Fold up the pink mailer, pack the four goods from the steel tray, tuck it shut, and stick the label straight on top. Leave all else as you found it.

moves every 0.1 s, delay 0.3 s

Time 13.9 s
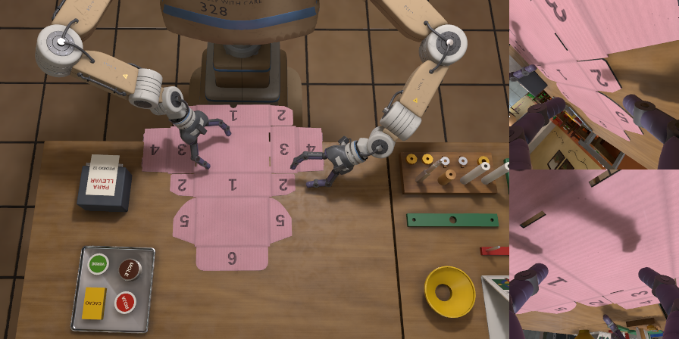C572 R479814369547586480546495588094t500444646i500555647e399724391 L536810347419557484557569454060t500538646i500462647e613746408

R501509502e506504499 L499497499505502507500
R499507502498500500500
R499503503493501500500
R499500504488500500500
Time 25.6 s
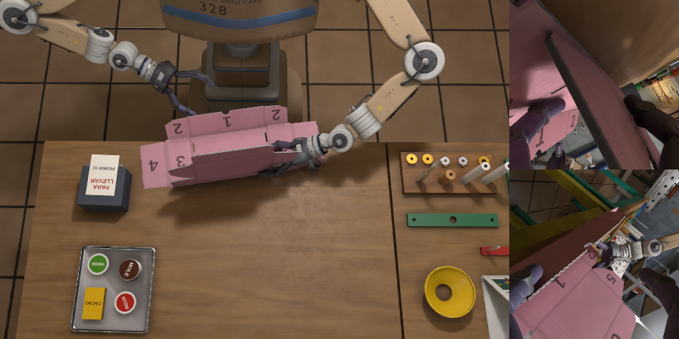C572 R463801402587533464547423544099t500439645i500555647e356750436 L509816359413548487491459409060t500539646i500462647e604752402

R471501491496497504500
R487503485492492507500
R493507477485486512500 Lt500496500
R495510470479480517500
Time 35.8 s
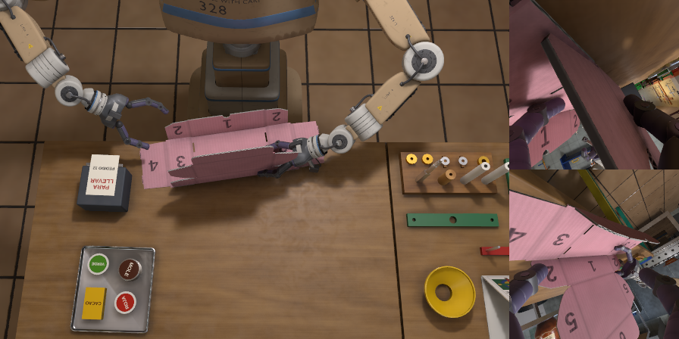C572 R434798374576562481553458573095t500444646i500555646e354733434 L509816358413548488490460409060t500538646i500462646e604752402

R525522466500506508500
R521518474500505506500
R513511486500503503500
R506504497
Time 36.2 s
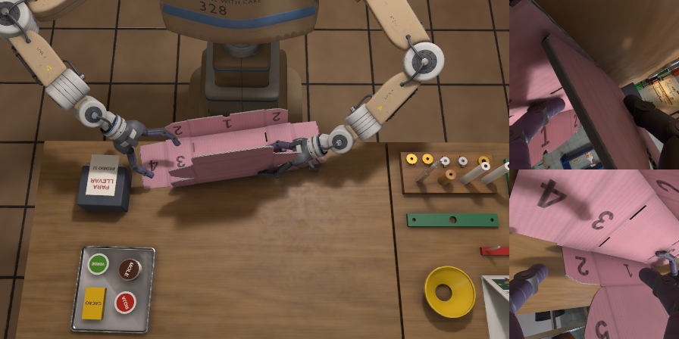C572 R443805353559576475566471569095t500444646i500555646e369733410 L509816358413548488490460409060t500538646i500462646e604752402

hold
hold
R499507502
R499514503 Li500474499
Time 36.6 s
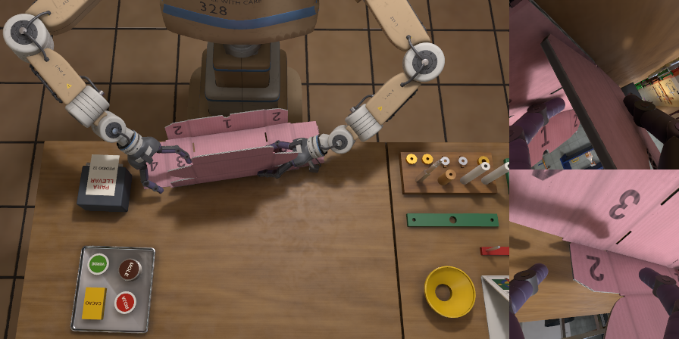C572 R447809347555579473570474567095t500444646i500555646e374734406 L509816358413548488490460409060t500538646i500462647e604752402

R499515503 Lt500496500
R499513503e502505499
R499511503
R500508503
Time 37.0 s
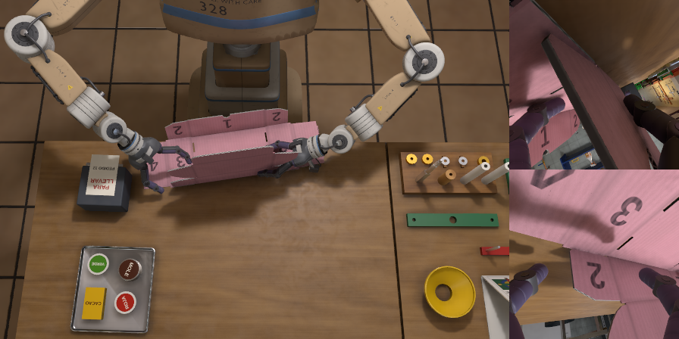C572 R447812348555579473570474567095t500444646i500555646e374736406 L509816358413548488490460409060t500538646i500462647e604752402

R500504504
R500503506
R499503509501501500500t500501501
R498502513502503500500
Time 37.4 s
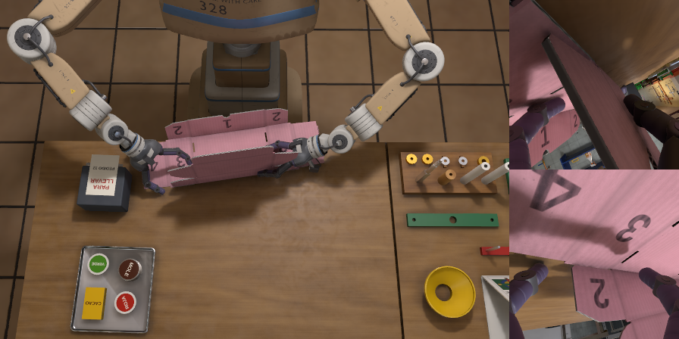C572 R447816349555578472570475567095t500443645i500555646e374738406 L509816358413548488490460409060t500539646i500462647e604752402

R498502517502504500500
R497503518502506499500
R497503518502507499500 Lt500496499
R497503519502507500500
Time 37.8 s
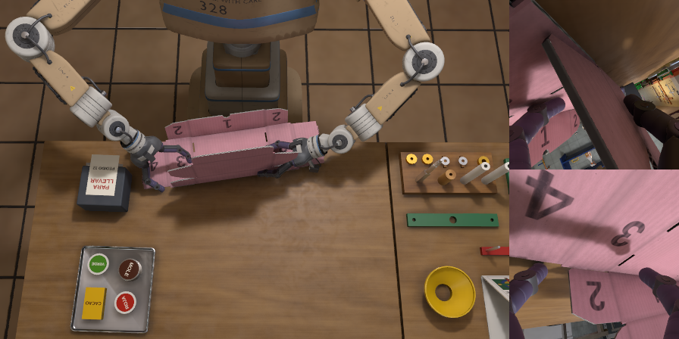C572 R446816352554579470572476565095t500444646i500555646e371738408 L509816358413548488490460409060t500539646i500462647e604752402

R498503518503506499500
R498502515503505499500t500502500
R498503511502504499500
R499502506 Li500476499
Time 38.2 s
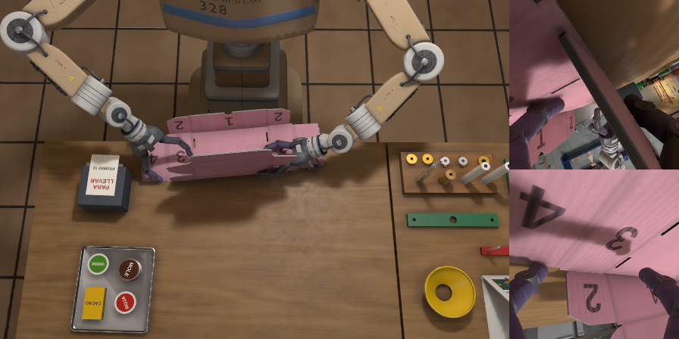C572 R445817358551578465577476559095t500443646i500555646e367739413 L508816359413548489490460409062t500539646i500461646e604752402

R500497503 Li500477500
R500491500
R500487498 Li500478500
R499488498500498500500t500499500
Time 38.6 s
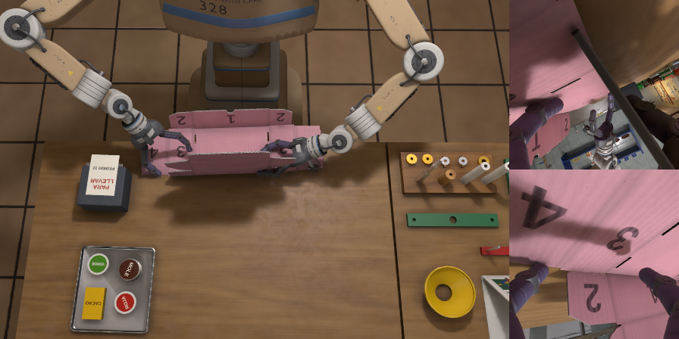C572 R445816361550578463579476556094t500444646i500555646e366739414 L508816359413548489490461409062t500538646i500460646e604752402

R496493502498489500500t500499500 Lt500496500i500479500
R493498507495480499500
R490500513491471497500e490498513
R487501516488464495500 Li500480501
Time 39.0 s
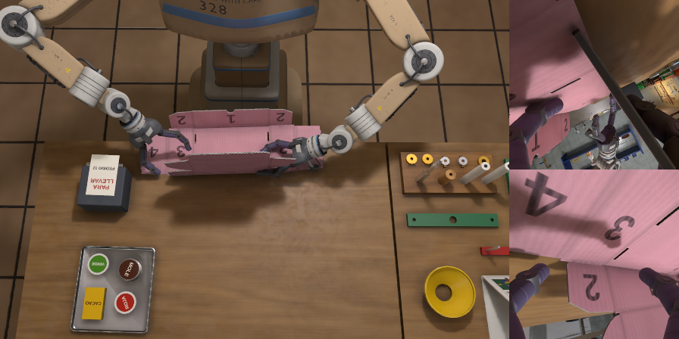C572 R444812360552578465577475558094t500445646i500555646e365737415 L508816359413548489489461409062t500538646i500460646e604752402

R487501516486463493500
R488501517484464491500 Li500481501
R490500514485470491500
R492501511488477493500
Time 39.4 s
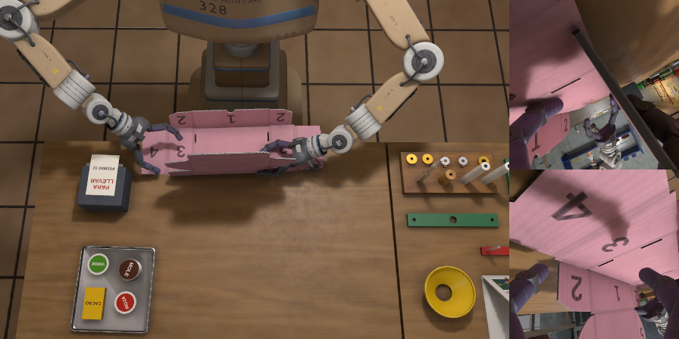C572 R439813366568571482542483589094t500444646i500555646e362737419 L508816359413548489490461409062t500538646i500460646e604752402

R497500507493487496500 Li500482501
hold
hold
Lt500496499i500483501
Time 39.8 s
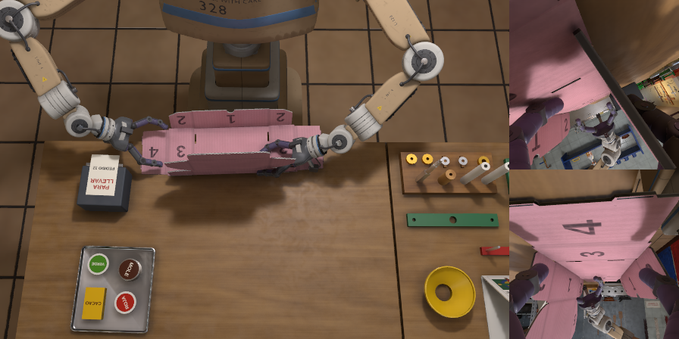C572 R435813372579561499502499600094t500444646i500555646e362738419 L508816359413548489489461409062t500538646i500460647e604752402

Rt500494500i500506500
Rt500482500i500518500
Rt500474494i500529493 Li500483501
Rt500467484i500535485 Li500484501
Rt500472481i500530483
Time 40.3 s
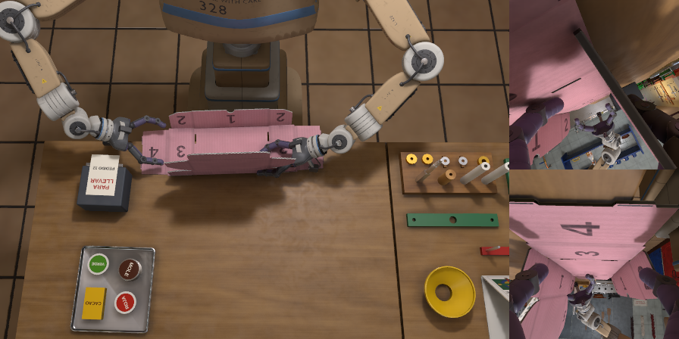C572 R435813372580560500500500600102t500440646i500559647e362738419 L508816359413548489489461409062t500539646i500460647e604752402

hold
hold
Li500485501
Lt500496500
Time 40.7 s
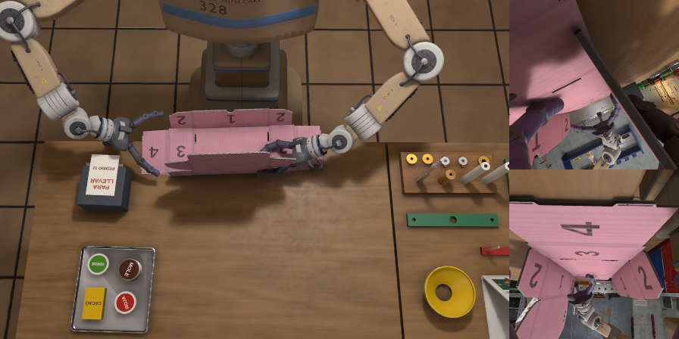C572 R435813372580560500500500600126t500402630i500598632e362738419 L508816359413548489489461409062t500539646i500460647e604752402

hold
L503514502495500497500
L503513502494501497500i500486502
L503513503493501497500
L503513502492502497500i500486501
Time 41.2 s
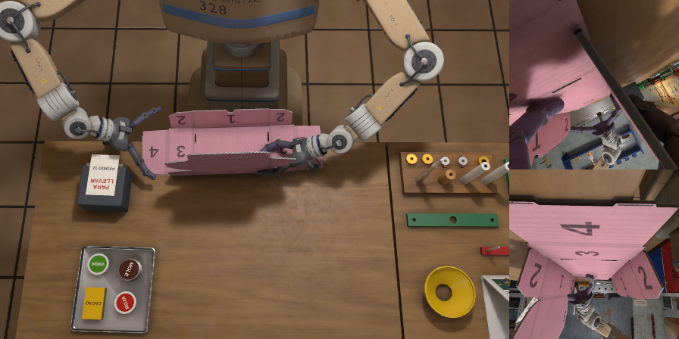C572 R436813372580560500500500600126t500399626i500602629e362738419 L508816359413548490489460409062t500539646i500461647e604752402

L502512502491502497500i500485501
L502513501492501497500
hold
L503513500495500497500
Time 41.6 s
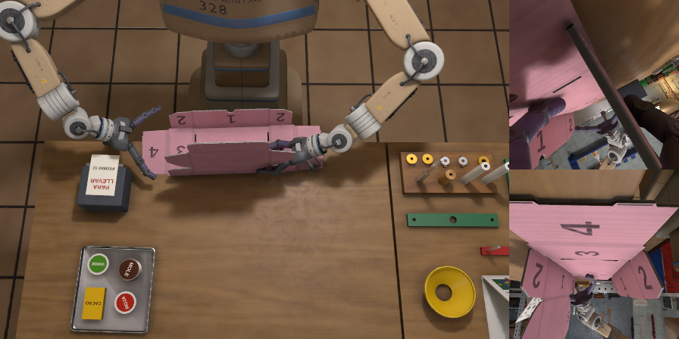C572 R436813372580560500500500600126t500399626i500602629e362738419 L508816360413548490486455412059t500538646i500462647e604751402

hold
hold
R507501500500499500500 Li500484501
R514504499 Lt500497499
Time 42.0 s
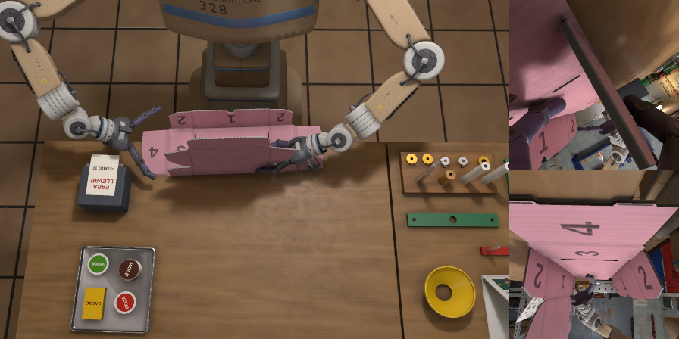C572 R436813372580560500500500600126t500399626i500602629e362738419 L508816360413549490485454412059t500538646i500462647e604751402

R520505499500498500500
R521506499500498500500
R520506499500498500500
R516504499 Lt500498500
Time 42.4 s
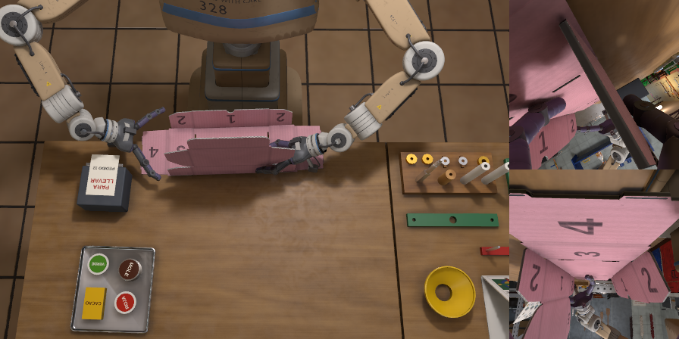C572 R441815372580560501498500600126t500399626i500602629e365740416 L508816360413549490485454412059t500538646i500462647e604751402

R510502499499499500500 Li500483501
hold
R501499501
Ri500499501
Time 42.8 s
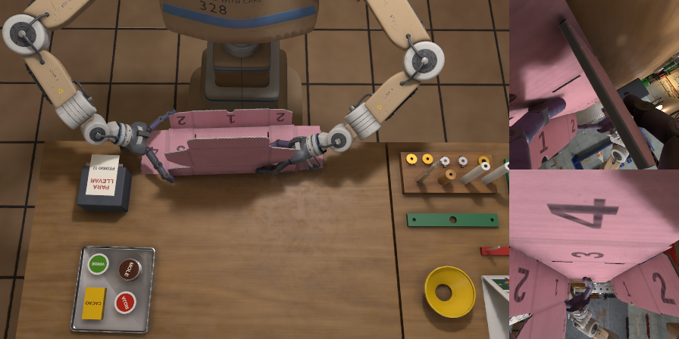C572 R447817371580560503496500600126t500399626i500603628e368742412 L508816360413549490485454412059t500538646i500462647e604751402

Rt500506505 Li500483500
R503497499t500512510
R506496497t500512510
R506496498t500501501i500492506
Rt500497497i500490508
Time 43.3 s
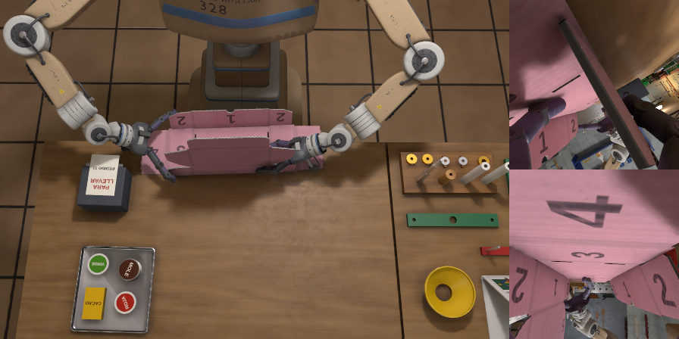C572 R448817371580560503496500600126t500404631i500603628e368742412 L508816360413549490485454412060t500538646i500462646e604751402

R503498501t500500499i500487509 Lt500498500i500483501
R503499501t500504503i500492505
hold
Rt500503502i500499500
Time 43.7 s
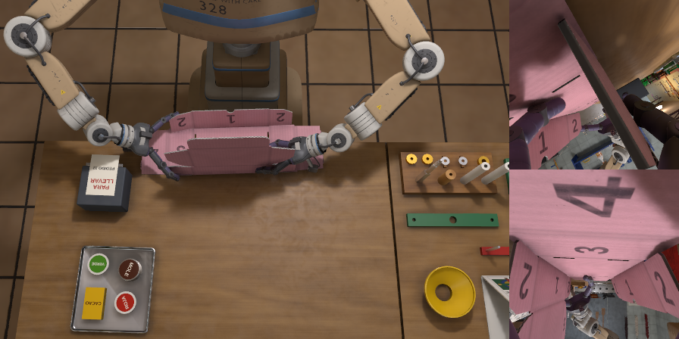C572 R449816370580560503496500600126t500406633i500596634e369742411 L508816360413549489485454412060t500538646i500462646e604751402

Rt500503502i500498501
R502500501t500503502i500497501
hold
Rt500505503i500493503 Lt500499500
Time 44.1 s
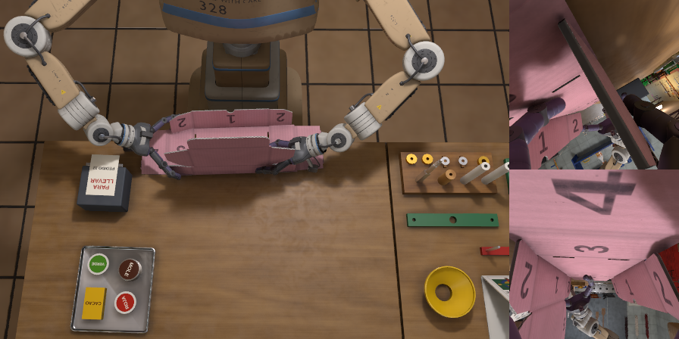C572 R449816370580560503496501600126t500410636i500592636e369742411 L508816360413549490485454412060t500538646i500462646e604751402

R502499500
hold
R502500501 Li500482501
R502500501t500501501
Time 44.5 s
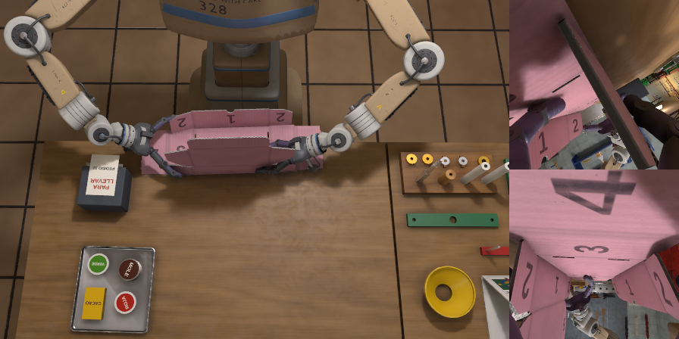C572 R449816370580560503496501600126t500414638i500587637e369742411 L508816360413549490485454412060t500539646i500462646e604751402

R503500501
Ri500498502
Ri500497502
R502499501t500502501
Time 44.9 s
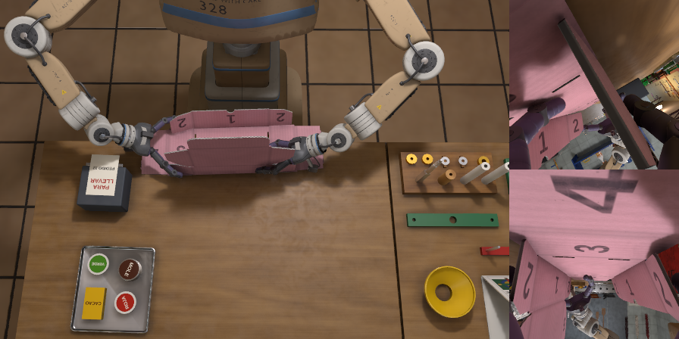C572 R450816370580560503496501600126t500415639i500586638e369742411 L508816360413549490485454412060t500539646i500462646e604751402

R503499501i500496502
R504499501
R504500501
R504500501t500501501e502497498 Li500482502
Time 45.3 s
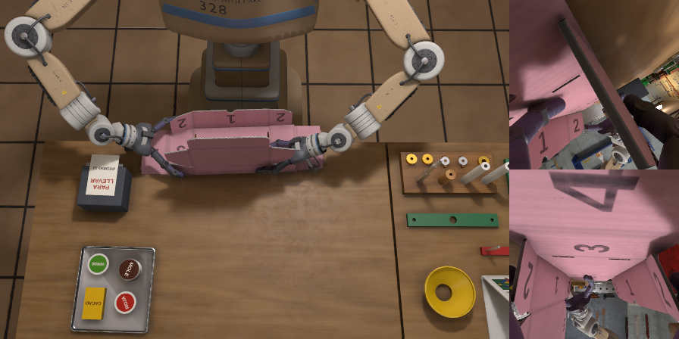C572 R450816370580560503496501600126t500416640i500584639e369742411 L508816360413549490485454412060t500539646i500462646e604751402

R505499501
R508499501501501500500t500502501i500498501
R510499501501502500500i500497502 L503514500
R511499501500502501500
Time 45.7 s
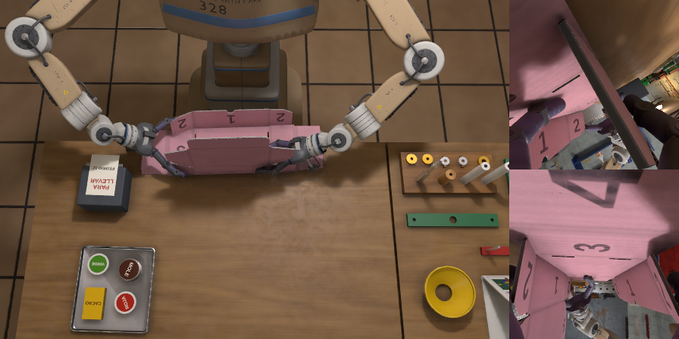C572 R451816370580560503496501600126t500417640i500582640e370741410 L508816360413549490485454412060t500539646i500462647e604751402

R511500501500503501500t500501501 L503513500i500481501
R513500501500504500500t500502501i500498501
R516500501500505499500t500502502i500497502
R519500500499506499500i500496502 Li500481500
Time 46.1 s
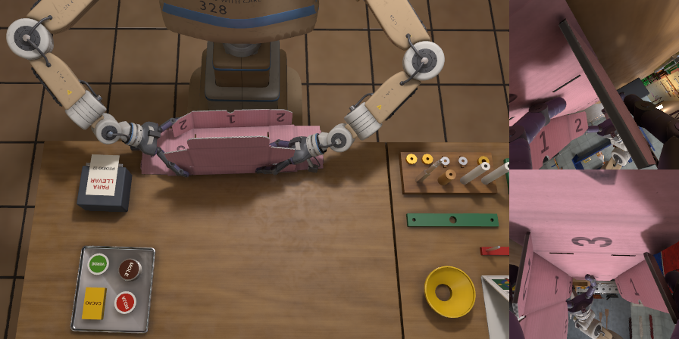C572 R455816370580560501499500600126t500418641i500581641e371742410 L508816360413549490484454412060t500539646i500463647e604751402

R520500499500507498500t500502501i500495502
R520500499500508497500t500503502i500494503
R515500499 Li500480500
R511500499500503500500
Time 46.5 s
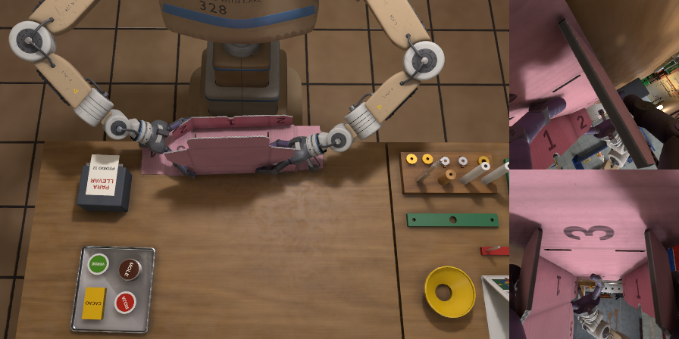C572 R462816370581559494508500600126t500418641i500581641e371745410 L508816360413549490484454413060t500539646i500463647e604751402

R509500499500502500500 L503513500
R507500500
hold
hold
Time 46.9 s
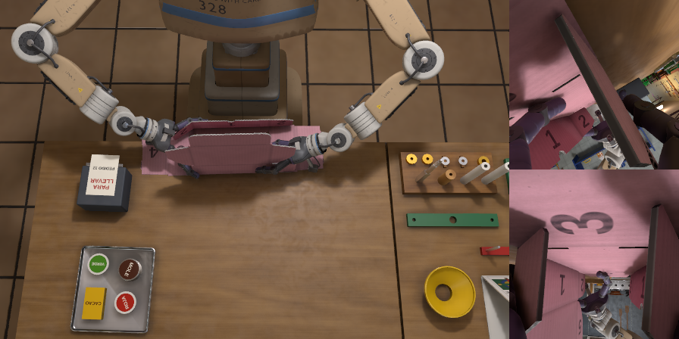C572 R464816370581557489513500599126t500417641i500581641e371747410 L508816360413549490484454413059t500538646i500463647e604751402

R500500500500498502500
R493498500500496503500
R486497499500495503500
R480497499500494502500 Li500479500
R479498500500494502500t500505502i500493504
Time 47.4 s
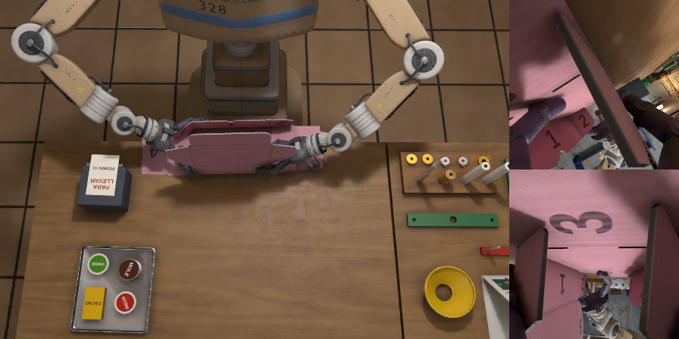C572 R464816370581558490512500599126t500417642i500580642e371746410 L508816360413549490484454413059t500538646i500463647e604751402

R479499501501494501500t500506502i500496502
R481500501501494500500t500506502i500494502
R482500501500495500500t500510504i500490504
R487500501500497500500i500491504
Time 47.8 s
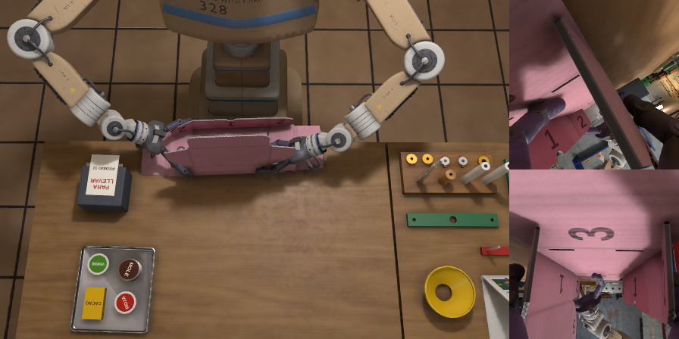C572 R456816370580560497503500600126t500422644i500577644e369743411 L508816360413549489484454413060t500538646i500462647e604751401

R492500501500498501500t500508502i500491504
R497500501t500508501i500490504 Lt500499500
R500499501500499500500i500490503 Lt500499500
Rt500506500i500491502 Lt500499500
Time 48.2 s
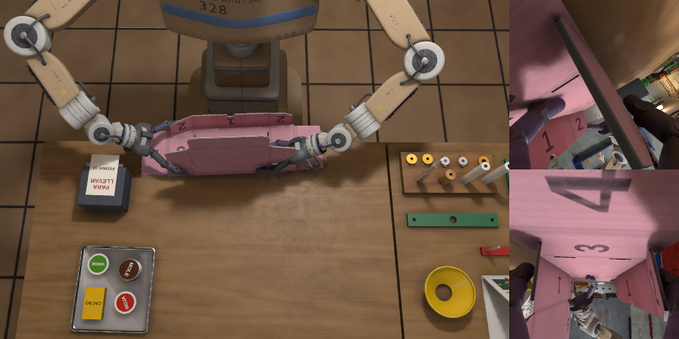C572 R449816370580560502497500600120t500432648i500569647e369742412 L508816360413549489484454413060t500538646i500462647e604751401

Rt500506501i500491502 Lt500499500
Rt500507500i500490501 Lt500499500
Rt500507501i500489501 Lt500499500
Rt500507500i500489500 Lt500499500
